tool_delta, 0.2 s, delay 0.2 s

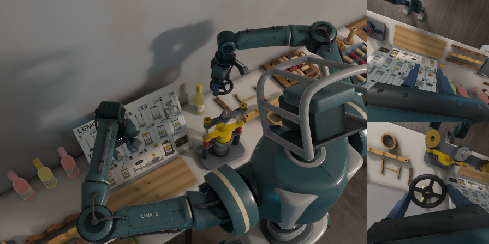R 134 1016 904, -1 100 0, -48 0 -87, 90. L -206 990 594, 0 100 0, -81 0 -59, 42. Base. Camera 1321, -1 81 58, 100 1 0

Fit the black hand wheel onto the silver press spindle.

R549574471501501502489 L500500500 B500500500
